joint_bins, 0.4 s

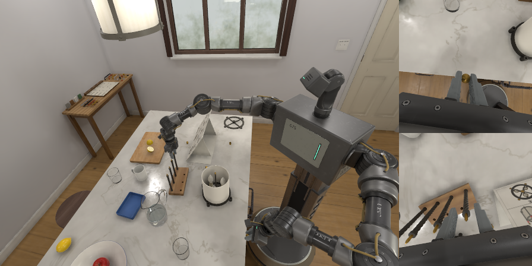R joints 97 46 -127 49 -67 25 -33, 573 -590 177, 0 0 -100, -77 -64 0, 34. L joints 87 31 -102 112 -52 -21 -67, 527 92 185, 30 -38 -88, -78 -62 0, 16. Torso joints 928. Base. Camera 859 358 1153, -36 -68 -64, -84 53 -9

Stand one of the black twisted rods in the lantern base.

125 128 131 126 128 127 127 80 128 128 128 128 128 128 128 0 127 128 128 128
